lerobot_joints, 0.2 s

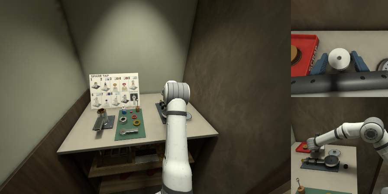R joints 26 38 83 -59 57 -77, 590 -438 875, -9 -76 -65, -99 11 1, 57. Torso joints 312. Base. Camera 9 119 1369, 82 -29 -49, -34 -94 0
{"j1.pos": 26.1, "j2.pos": 37.7, "j3.pos": 82.9, "j4.pos": -59.2, "j5.pos": 56.8, "j6.pos": -76.6, "grip.pos": 52, "t1.pos": 312.2, "forward.pos": 0.0, "left.pos": 0.0, "turn_left.pos": 0.0}

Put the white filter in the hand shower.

{"j1.pos": 26.1, "j2.pos": 37.7, "j3.pos": 82.9, "j4.pos": -59.2, "j5.pos": 56.8, "j6.pos": -76.6, "grip.pos": 42, "t1.pos": 312.2, "forward.pos": 0.1, "left.pos": 0.0, "turn_left.pos": 0.0}
